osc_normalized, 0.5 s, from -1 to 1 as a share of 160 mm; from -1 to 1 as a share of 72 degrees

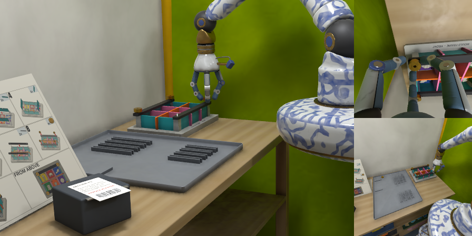R 541 -180 883, -1 0 -100, 59 81 0, 36, tips 0 -26 146, 22 13 146, -23 12 146. Base. Camera -255 1605 1286, 44 -87 -24, -89 -45 -4

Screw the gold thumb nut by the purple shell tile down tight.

[0.001, -0.004, 0.004, 0.001, -0.002, 0.784, 0.49, 0.000, 0.000, 0.000, 0.000, 0.000, 0.000, 0.000, 0.000, 0.000, 0.000, 0.000, 0.000]
